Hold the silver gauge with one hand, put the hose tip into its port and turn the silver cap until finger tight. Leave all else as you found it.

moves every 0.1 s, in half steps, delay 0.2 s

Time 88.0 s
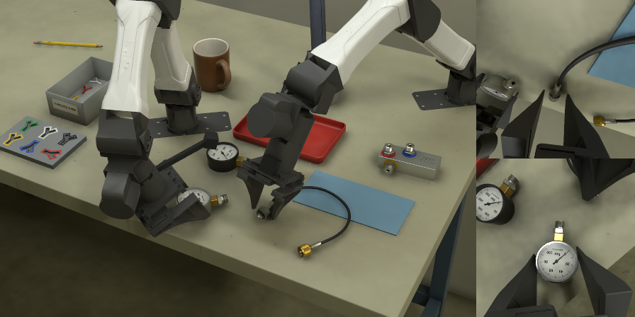C538 R472739516537590524548504412072 L502739508459586469581519445036

R498500501500500500497
L505514496502498499497
R500500500500500500497
L501512502501500497497
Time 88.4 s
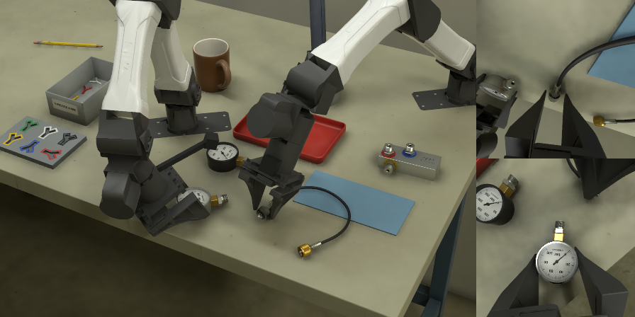C538 R472739516537590524548504412066 L502739508459586468582518445030

R497498499500500500497
L505512496502500499497
R500500500500500500500
L501512502501500497497
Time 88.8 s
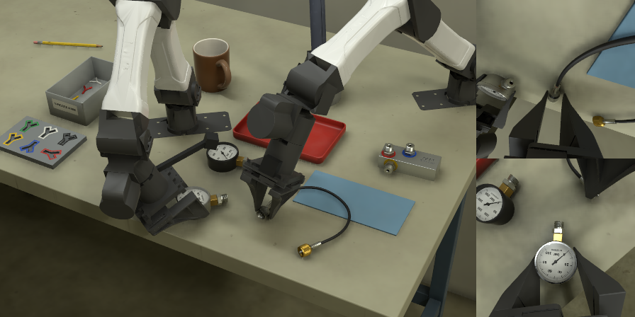C538 R472739516537590524547504412062 L503739508459586468582519445024

hold
L506510498501500497497
hold
L501512502
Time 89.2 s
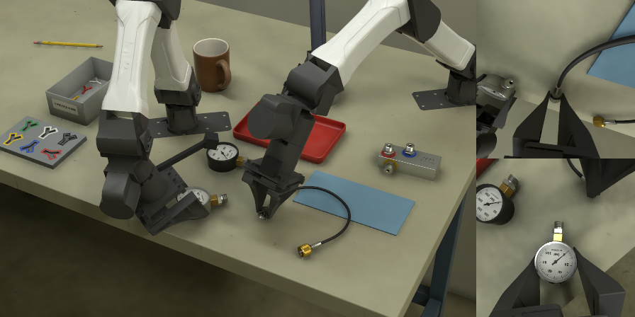C538 R472739516537590524547504412062 L502739508459586469582519445020

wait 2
R504470501499500496500 L501486497500500500500
R513440500497498492500 L501458497499500504500
R536414489483492483500 L517430505506500517500
R561408476466486470500 L539412509516498533500
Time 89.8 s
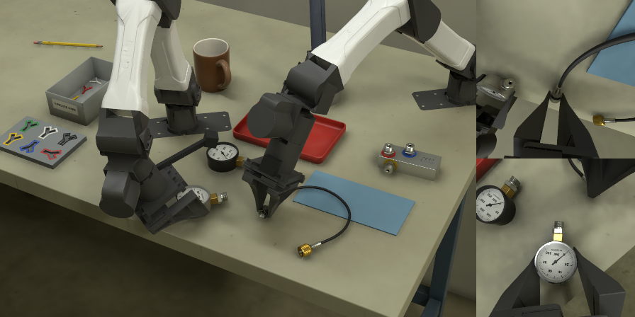C538 R473733515539589524549502413062 L503735508457585469581521445020

R583420466451478458500 L562408507522496549500
R592438461442472451500 L575418507527496563500
R597446457436468446500 L584430515531496568500
R600448458435468445500 L586440520533498567500
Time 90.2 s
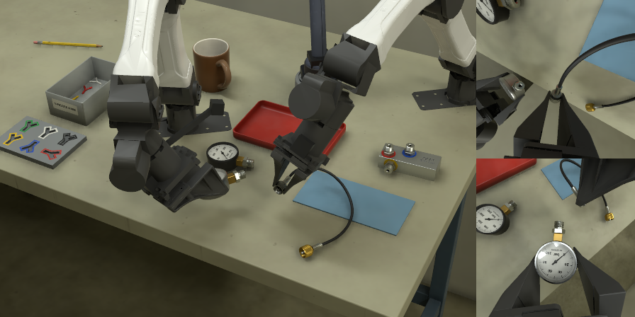C538 R488722508559581501557459429062 L516720509430569481569556454020

R600448460435468445500 L583444525532498565500
R599446462435466445500 L580446527529498562500
R595444464438466446500 L565456521521500548500
R593442464438466446500 L547470517513502531500
